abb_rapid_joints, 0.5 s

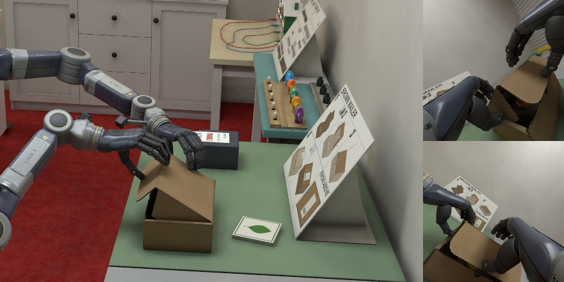R joints 24 48 -69 107 -15 -75 57, 589 -59 151, 63 0 -77, 77 0 63, 61, tips 14 9 124, 21 84 125, 4 84 125, -12 85 122, -28 87 109. L joints 36 79 -99 71 -12 14 101, 660 29 107, 34 -56 -75, -58 50 -64, 41, tips 15 -19 124, 21 -76 125, 4 -75 125, -13 -70 122, -28 -72 109. Torso joints 479. Base. Camera 727 -1570 841, 0 93 -38, 100 2 5
T_ROB_R: MoveAbsJ [24.5,47.5,-68.7,107.2,-14.9,-74.6,56.6], vmax, fine, tool0;
T_ROB_R: g_MoveTo 60.5;
T_ROB_R: Set_thumb [14.5,8.6,124.2];
T_ROB_R: Set_index [21.4,84.1,125.2];
T_ROB_R: Set_middle [3.7,84.1,125.3];
T_ROB_R: Set_ring [-12.3,85.3,122.1];
T_ROB_R: Set_little [-27.5,86.8,109.0];
T_ROB_L: MoveAbsJ [36.4,79.2,-98.7,70.9,-12.2,13.9,100.6], vmax, fine, tool0;
T_ROB_L: g_MoveTo 41.3;
T_ROB_L: Set_thumb [15.1,-18.9,123.9];
T_ROB_L: Set_index [20.6,-75.8,125.4];
T_ROB_L: Set_middle [3.8,-74.7,124.9];
T_ROB_L: Set_ring [-12.6,-69.8,121.6];
T_ROB_L: Set_little [-27.6,-71.8,109.4];
Set_torso [479.4];
Set_base [0.0,0.0,0.0];

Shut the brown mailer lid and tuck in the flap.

T_ROB_R: MoveAbsJ [23.9,47.5,-68.1,100.7,-15.6,-68.7,58.1], vmax, fine, tool0;
T_ROB_R: g_MoveTo 60.2;
T_ROB_R: Set_thumb [15.6,9.5,124.2];
T_ROB_R: Set_middle [3.7,84.1,124.6];
T_ROB_R: Set_ring [-12.3,85.5,122.1];
T_ROB_R: Set_little [-27.4,86.8,109.0];
T_ROB_L: MoveAbsJ [36.3,78.9,-98.6,70.6,-12.3,13.9,100.4], vmax, fine, tool0;
T_ROB_L: g_MoveTo 40.6;
T_ROB_L: Set_thumb [15.4,-18.2,124.9];
T_ROB_L: Set_index [20.5,-73.5,125.2];
T_ROB_L: Set_middle [3.8,-74.7,124.8];
T_ROB_L: Set_ring [-12.6,-69.6,121.6];
T_ROB_L: Set_little [-27.5,-71.6,109.4];
